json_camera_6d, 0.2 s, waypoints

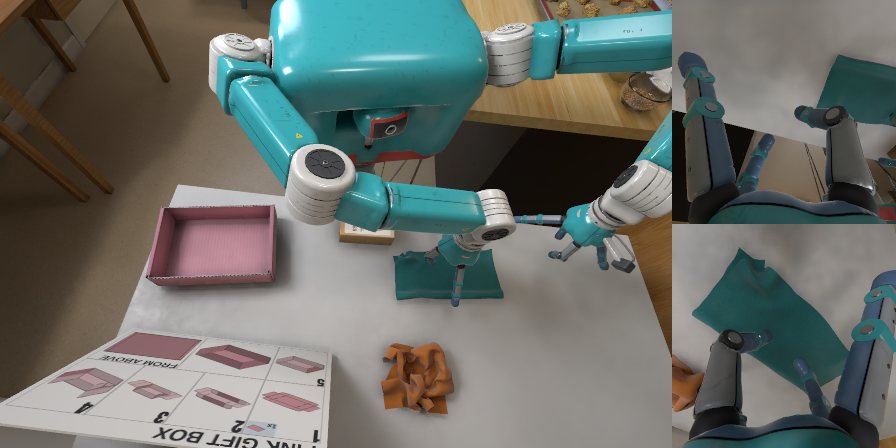R 245 85 727, -5 46 89, 100 -1 6, 37, tips 0 -25 123, 97 0 108, 0 25 123, -95 0 109. L 469 44 685, -5 46 89, -54 73 -41, 36, tips 0 25 123, 92 0 112, 0 -25 123, -96 0 109. Base. Camera 1488, 5 -46 -88
{"right": {"position": [0.245, 0.085, 0.727], "rotation": [-0.032, -0.887, 0.462, 0.998, -0.006, 0.057], "gripper": 0.037, "thumb": [0.000, -0.025, 0.123], "index": [0.097, 0.000, 0.108], "middle": [0.000, 0.025, 0.123], "ring": [-0.095, 0.000, 0.109]}, "left": {"position": [0.469, 0.044, 0.685], "rotation": [0.839, 0.500, -0.214, -0.541, 0.735, -0.409], "gripper": 0.036, "thumb": [0.000, 0.025, 0.123], "index": [0.092, 0.000, 0.112], "middle": [0.000, -0.025, 0.123], "ring": [-0.096, 0.000, 0.109]}, "base": [0.000, 0.000, 0.000]}

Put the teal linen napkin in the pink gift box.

{"right": {"position": [0.245, 0.085, 0.727], "rotation": [-0.032, -0.887, 0.462, 0.998, -0.006, 0.057], "gripper": 0.038, "thumb": [0.000, -0.025, 0.124], "index": [0.097, 0.000, 0.108], "middle": [0.000, 0.026, 0.123], "ring": [-0.097, 0.000, 0.108]}, "left": {"position": [0.469, 0.044, 0.685], "rotation": [0.840, 0.499, -0.213, -0.541, 0.735, -0.409], "gripper": 0.036, "thumb": [0.000, 0.025, 0.123], "index": [0.096, 0.000, 0.108], "middle": [0.000, -0.025, 0.123], "ring": [-0.096, 0.000, 0.109]}, "base": [0.000, -0.002, 0.039]}
